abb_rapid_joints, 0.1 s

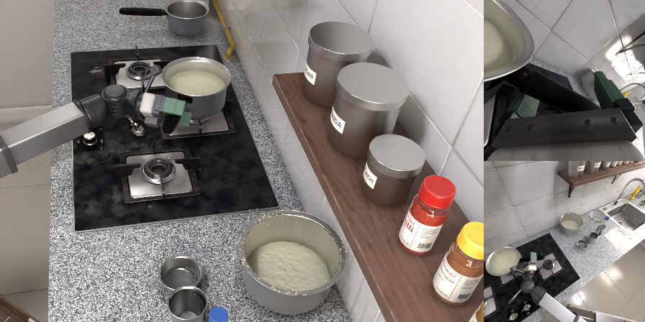R joints 21 96 167 179 95 49 30, 827 -486 126, 34 -94 0, -57 -20 80, 93. Camera -119 -1166 1014, 66 34 -67, 52 -85 8
MoveAbsJ [20.9,95.9,167.4,179.3,94.7,49.3,29.7], vmax, fine, tool0;
g_MoveTo 93.2;

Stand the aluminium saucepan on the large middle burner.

MoveAbsJ [20.9,95.9,167.0,178.9,94.4,49.3,31.1], vmax, fine, tool0;
g_MoveTo 93.6;
